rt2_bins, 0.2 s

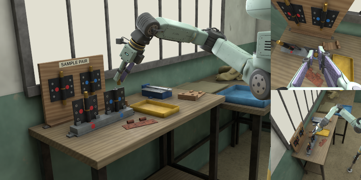R 658 362 184, 50 28 -82, 49 -87 0, 14. Base. Camera -300 841 390, 84 -49 -24, -51 -86 -4

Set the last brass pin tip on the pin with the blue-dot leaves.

0 134 130 125 128 128 128 255 128 128 128
